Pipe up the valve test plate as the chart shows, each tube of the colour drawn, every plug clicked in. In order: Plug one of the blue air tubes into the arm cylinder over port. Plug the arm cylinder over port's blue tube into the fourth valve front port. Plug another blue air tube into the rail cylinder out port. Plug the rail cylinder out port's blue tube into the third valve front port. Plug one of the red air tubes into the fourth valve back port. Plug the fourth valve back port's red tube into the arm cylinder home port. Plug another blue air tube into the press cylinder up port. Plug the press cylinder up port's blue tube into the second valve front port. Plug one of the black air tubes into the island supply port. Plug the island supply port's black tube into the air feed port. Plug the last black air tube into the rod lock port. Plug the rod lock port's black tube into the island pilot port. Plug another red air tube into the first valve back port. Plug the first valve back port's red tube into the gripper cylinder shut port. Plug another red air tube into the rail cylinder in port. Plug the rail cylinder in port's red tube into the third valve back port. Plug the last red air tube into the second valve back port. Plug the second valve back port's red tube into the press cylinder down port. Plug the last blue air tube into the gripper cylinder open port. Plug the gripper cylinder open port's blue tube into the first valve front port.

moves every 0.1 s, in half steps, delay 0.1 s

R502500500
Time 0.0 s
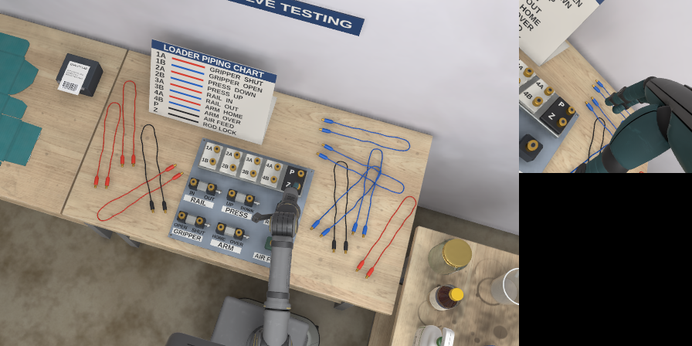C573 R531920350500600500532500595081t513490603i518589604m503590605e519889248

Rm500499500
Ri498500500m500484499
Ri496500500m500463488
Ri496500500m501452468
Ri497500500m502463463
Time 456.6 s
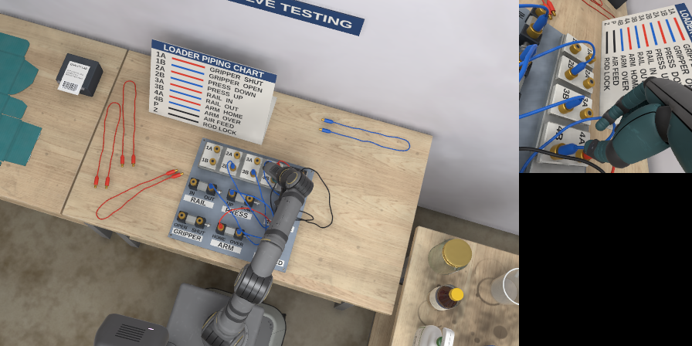C573 R519955382507599507432500573006t513526604i513553606m505536562e503900291

B499569500
B499573499
B500575499
B500577499
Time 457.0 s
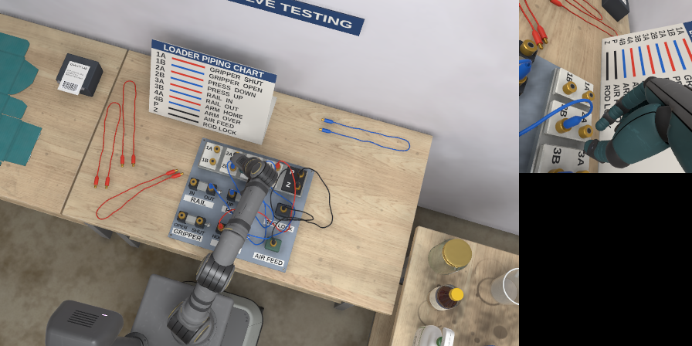C573 R493955389507599507432500573006t513526604i513553606m505536562e477900299

B500577499
B500577499
B500575500
B500573500
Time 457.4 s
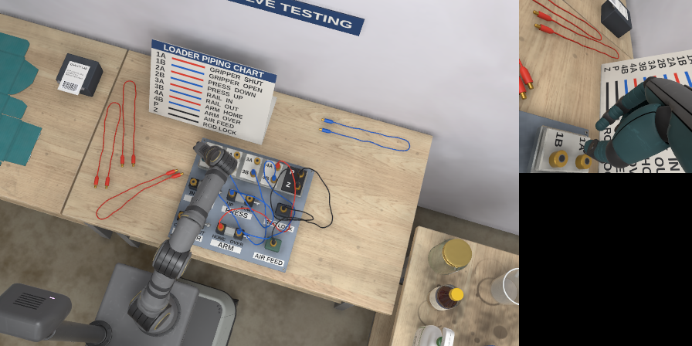C573 R464955398507599507432500573006t513526604i513553606m505536562e448900308

B499569499
B499564499
B500558499
B500551500
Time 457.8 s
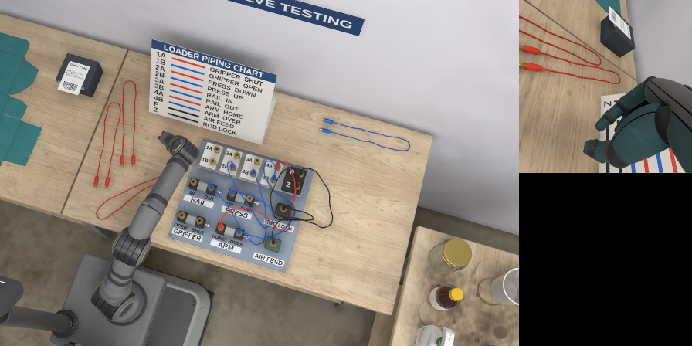C573 R437955406507599507432500573006t513526604i513553606m505536562e421900316

B500544500
B500536500
B500528499
B500519500
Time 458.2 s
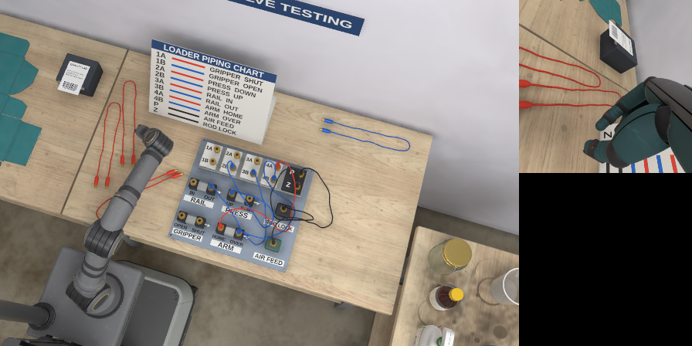C573 R420955412507599507432500573006t513526604i513553606m505536562e404900321

B500510500
hold
hold
hold
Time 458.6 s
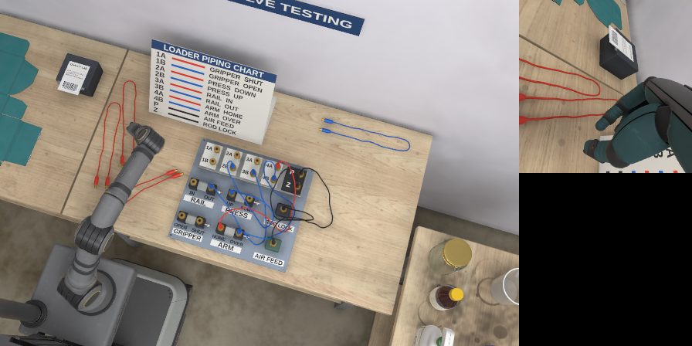C573 R415955413507599507432500573006t513526604i513553606m505536562e399900323

hold
hold
R500500502
R494498507504498499500
R486496515511496496500
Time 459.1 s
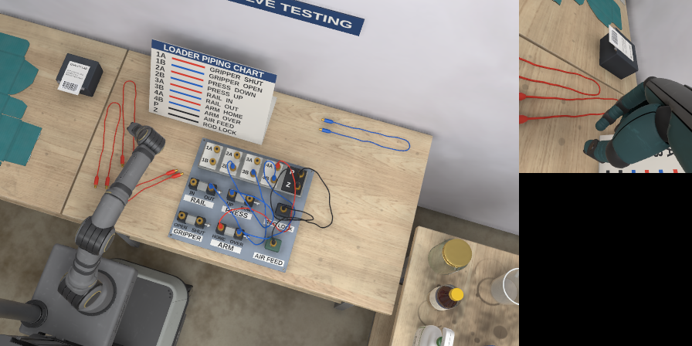C573 R415955413507599507432500573006t513526604i513553606m505536562e399900323

R475492527520494493500e478490497
R466488537528494488500e466486496
R460484546537494482500e454482493
R459476552544496478500e447478487
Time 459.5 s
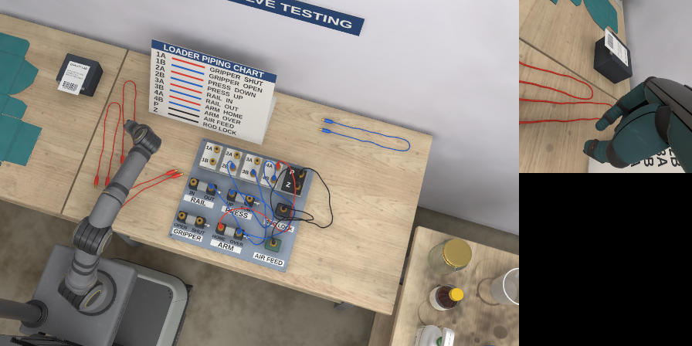C573 R413954416509599514430497572006t513526604i513553606m505536562e397899322

R463466553552500471500e444476478
R472456547555508468500e441474470
R496460534551528469500e445474462
R549494512533570498500e457482473
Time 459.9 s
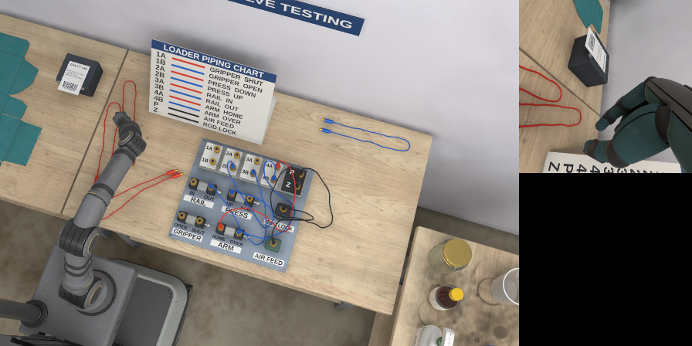C573 R406949426523588541428487568006t513526604i513553606m505536562e388895320

R601542489515610539500e474494496
R641582470509636574500e488506518
R658600451514650590500
R661600436522654590500e496516536
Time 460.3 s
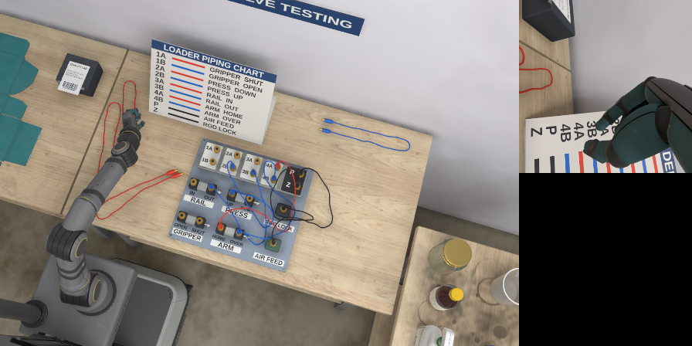C573 R415950428535584541459474588006t513526604i513553606m505536562e383893318

R651590429534656582500e495518538
R618566444550654574500e490520541
R571540470568650561500e489520538
R524518487579644550500e487518536
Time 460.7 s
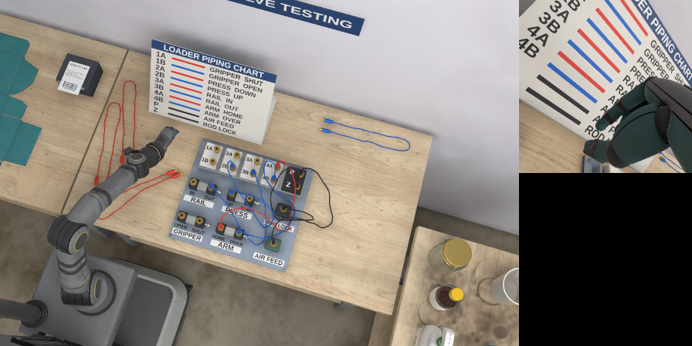C573 R441967417518594530561466572006t513526604i513553606m505536562e382896323

R489510487581636540500e486518532
R467508474577628531500e485516529
R451512457571620523500e486516525
R440514440562612515500e486516523
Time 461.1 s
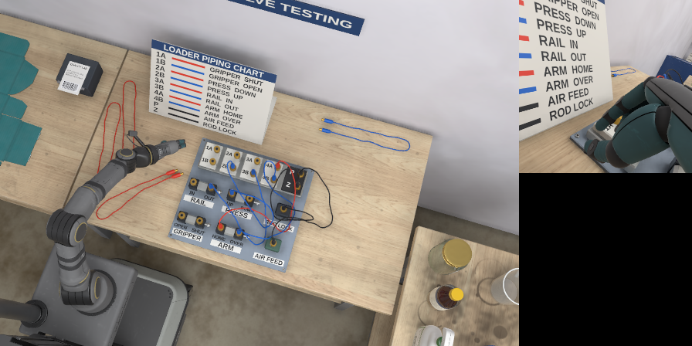C573 R443969414527581551596472493006t513526604i513553606m505536562e380899328

R432514430553604509500e487514521
R427512425545594502500e487514520
R427508425535584498500e490512518
R430506430526572496500e490512516
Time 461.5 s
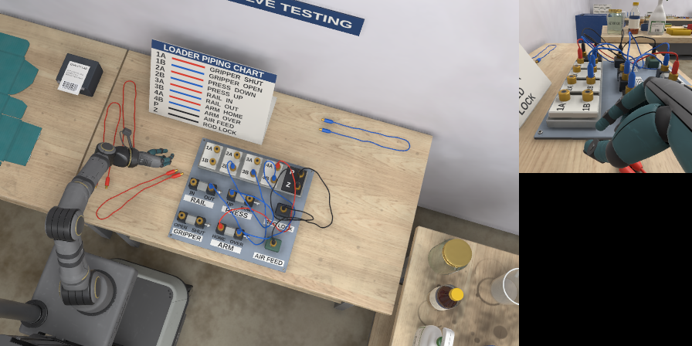C573 R434971404554567551575490434006t513526604i513553606m505536562e377900331

R437502438520560494500e493510513
R447498448514548493500e493508511
R458498461510536492500e496506509
R473498475506524493500e498506508
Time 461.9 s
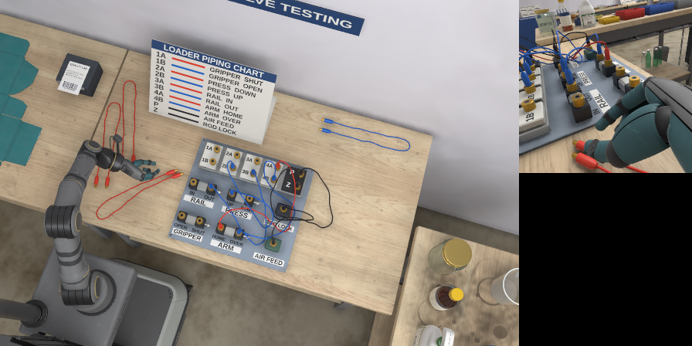C573 R424971392571560536546498411006t513526604i513553606m505536562e376902333

R484498488
R495498495502506499500
hold
hold
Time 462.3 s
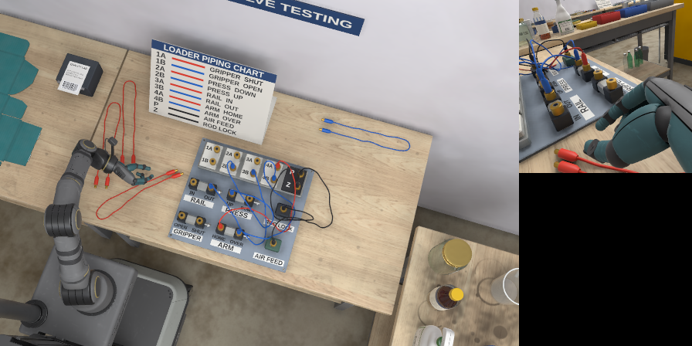C573 R420971388577557530537499407006t513526604i513553606m505536562e376902334

hold
R501548502
R501590502500500502500
R501592502
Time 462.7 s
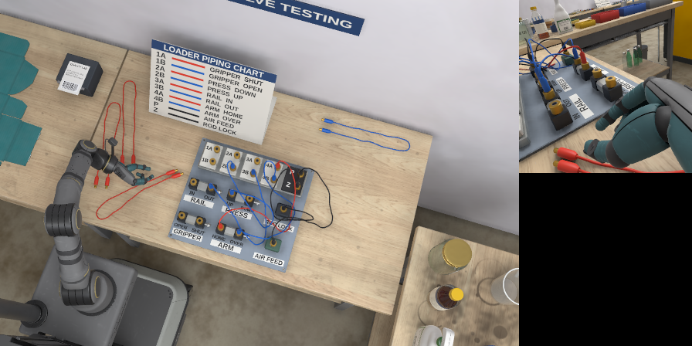C573 R420973389577557530536500407006t513526604i513553606m505536562e376903334

hold
hold
hold
hold
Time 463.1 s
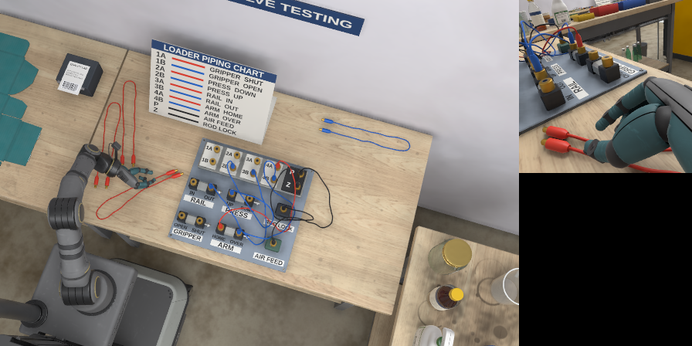C573 R420983389576557530536500407006t513526604i513553606m505536562e376908340

R509506504
R519514509
R530522513500500498500
R535528517
R535532517503500497500
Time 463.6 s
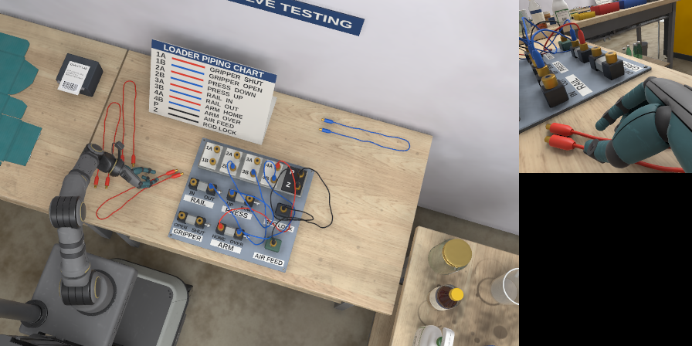C573 R423985390577557530536500407006t513526604i513553606m505536562e376909341

R533534516
R524530512
R517524508
R507514504500498500500
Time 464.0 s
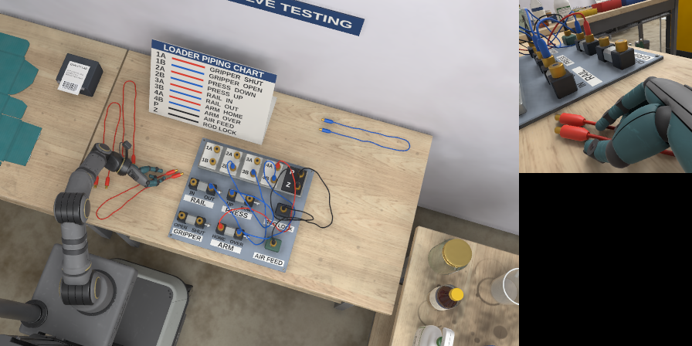C573 R428990393577556530536500407006t513526604i513553606m505536562e378913345

hold
hold
Rt499502500i500497500
Rt499504500i500495500
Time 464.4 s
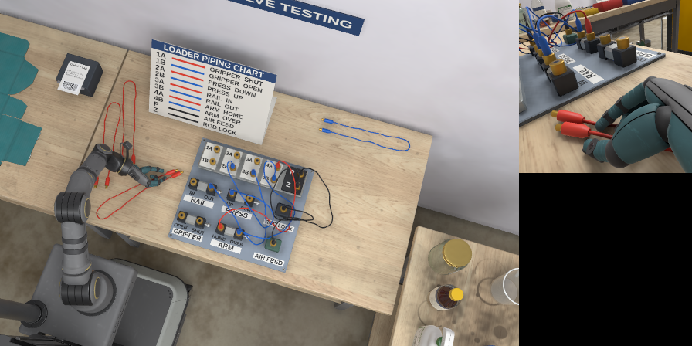C573 R428991393578555531537500407006t514526604i513553605m505536562e378914346

hold
Rt499505500i500493500
Rt499505500i500493500
Rt499505500i501492499
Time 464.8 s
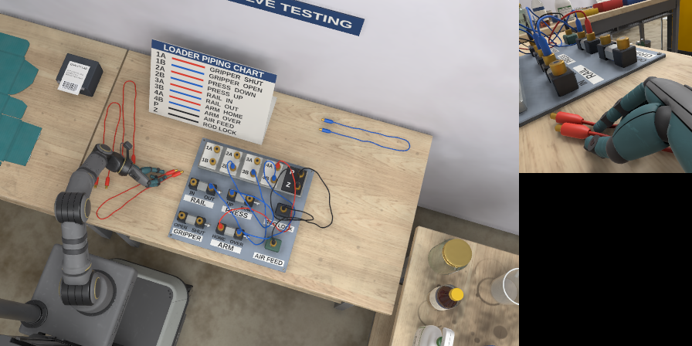C573 R428991393578555530536500407000t514530605i514549607m505537562e378914346

Rt499505500i501491498
Rt499505500i501491498
Rt498503499i500494498
Rt499506498i501489497m500500499
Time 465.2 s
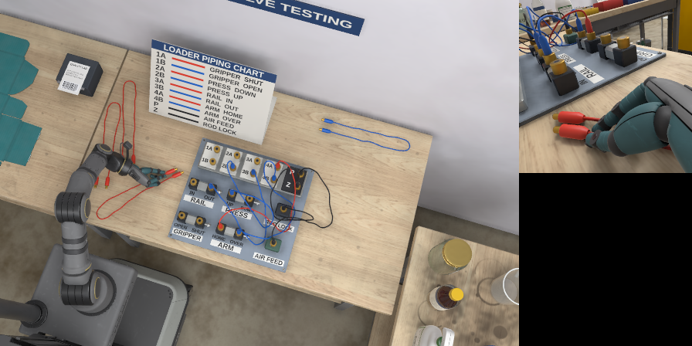C573 R428991393577555531537500407000t514534605i514546606m505537562e378914346

Rt499511496i502485495m500500497
Ri503485495
Rm500500497
Rm500500497
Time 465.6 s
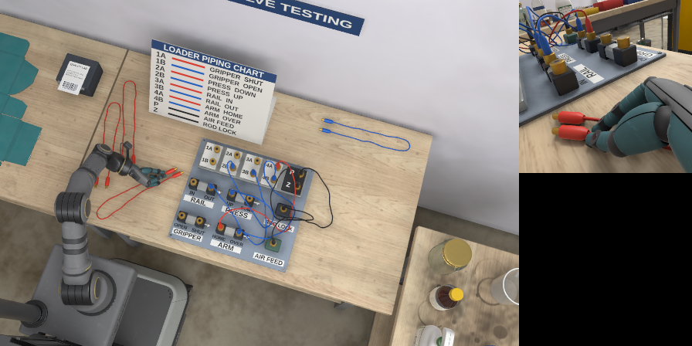C573 R428991393577555531537500407000t516533605i516546606m505537560e378914346

hold
Rt496510496i497487495m500500497
Rt496507497i496490496
Rt496506498i497491497
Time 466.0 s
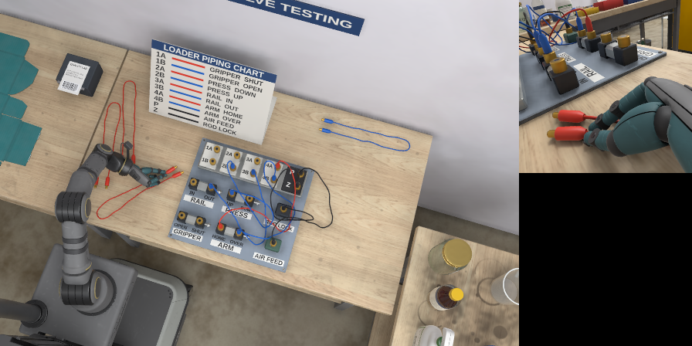C573 R429992393577555531537500407000t516533605i516545606m505537557e378915346

Rt498507498i500490497
Rt500509497i502489496
Rt500510497i502488496m500501499
Rt500511497i502487496m500501498
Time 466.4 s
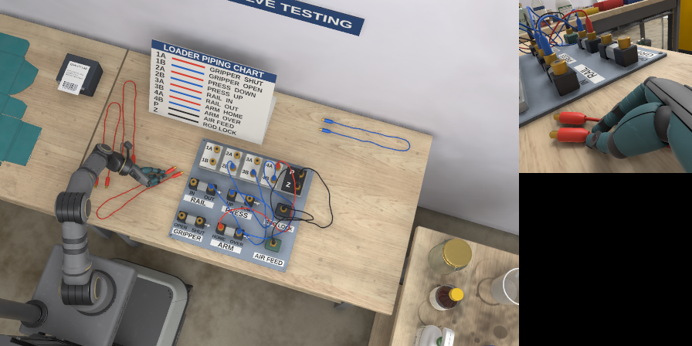C573 R429991393577555531537501407000t514533605i514545606m505537556e378914346

Rt500511496i502486495
R500500500i502486495m500500498
R500478498504500499500t500512496
R500450498509500498500
R500410498517500498500t500511497i502488496
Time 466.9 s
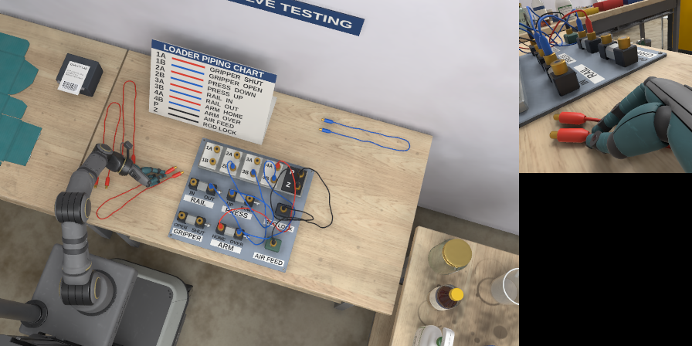C573 R429991393577555531537501407000t514533605i514545606m505538553e378914345

R502380499521498499500t500508498i502490497
R508354500519492507500t499506498i501491497m500500502
R518344502510482517500m500500503
R534354506491470529500
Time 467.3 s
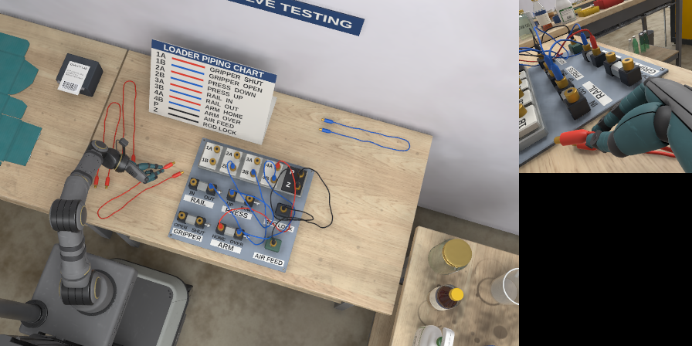C573 R429974393577552537538510408000t514533605i514545606m505537553e378904336

R553376511473458537500
R572406519458450539500t500508498i502490497
R587432525450444537500t500509497
R594456529445440532500t500510497i502488496m500500499
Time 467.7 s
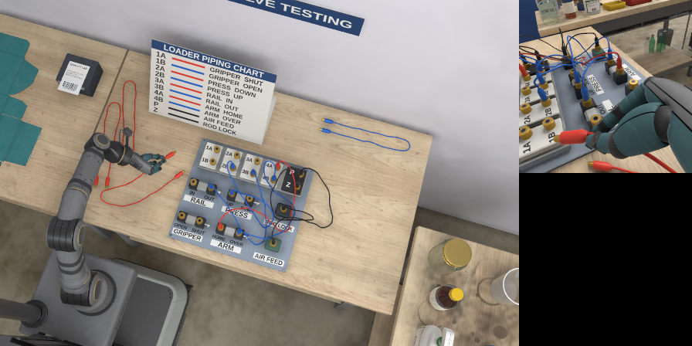C573 R435954395558568545553510416000t514532605i514545606m505537556e381895322

R598474530446436526500t500511496
R597486532447434522500t500512496i502486495m500500498
R595494531448432518500m500500498
R593498531452430513500
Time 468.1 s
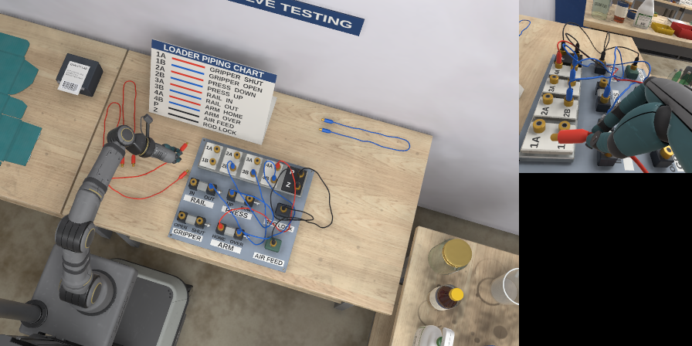C573 R449948399531588536577499437000t514533605i514545606m505537555e387897324

R593498531453428509500
R590498530455426506500
R586500529456426502500
R578500527459424498500
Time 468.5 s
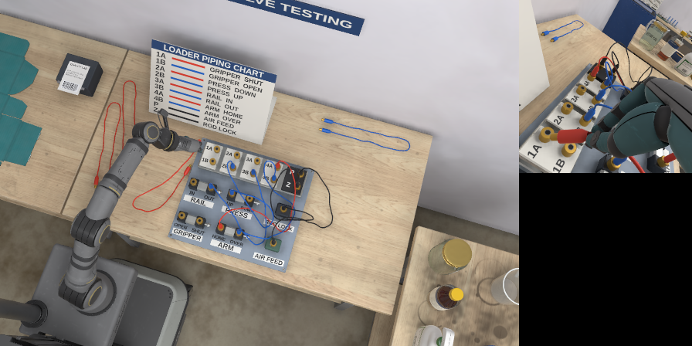C573 R463948404514597519596492472000t514533605i514545606m506537553e396903329

R570502525460424497500
R558504522460424495500
R549516520460426495500
R536546515464438497500t500509497i502489496
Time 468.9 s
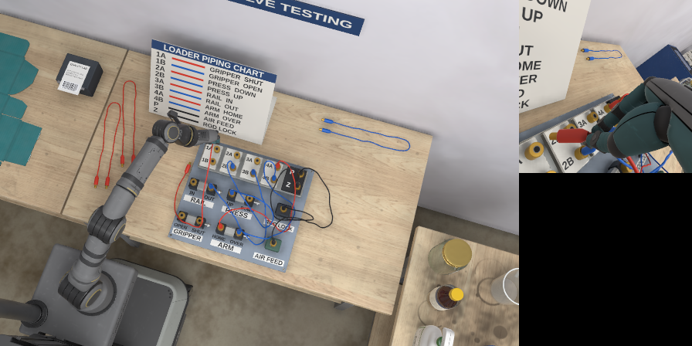C573 R475949407510600501598490516000t514533605i514545606m506537553e405910333

R524576510467452502500t499507498i501491497m500500501
R513590505474472506500m500500502
R505582503482486508500t499507498
R502554500m500500502
